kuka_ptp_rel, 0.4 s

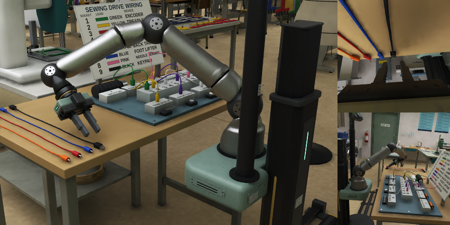R joints -19 49 39 79 12 92 53, 315 413 49, -79 -1 -62, 0 -100 1, 31. Torso joints 343. Base. Camera -645 1133 539, 63 -70 -34, -74 -67 1

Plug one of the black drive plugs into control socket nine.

PTP_REL {A1 0.81, A2 1.92, A3 1.14, A4 3.85, A5 0.57, A6 -3.59, A7 -0.56}
